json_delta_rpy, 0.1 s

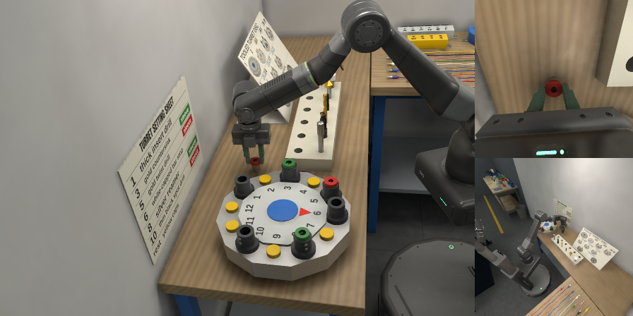R 665 -187 46, 0 0 -100, -95 31 0, 32. Base. Camera 781 919 895, -5 -80 -60, -98 16 -13

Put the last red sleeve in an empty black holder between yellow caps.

{"arm": {"position": {"x": 0.1, "y": -0.1, "z": 4.9}, "grip": 0.17}}
